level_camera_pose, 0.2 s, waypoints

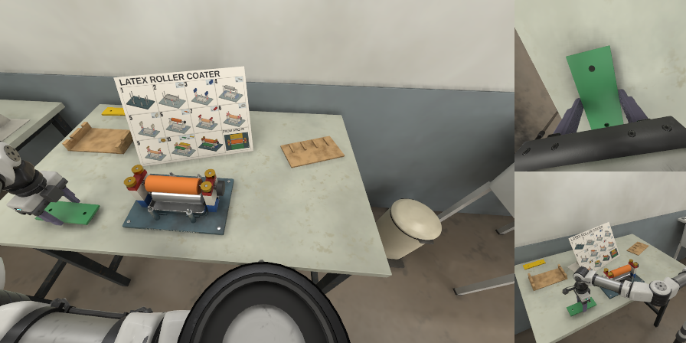R -570 543 304, -1 100 0, 10 0 99, 63. Base. Head 4 50. Camera 572, 0 77 64, 100 0 0
R357636326499600500510500599063 B500500500 E500500

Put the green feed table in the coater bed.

R358625326500600500510500600051 E499500
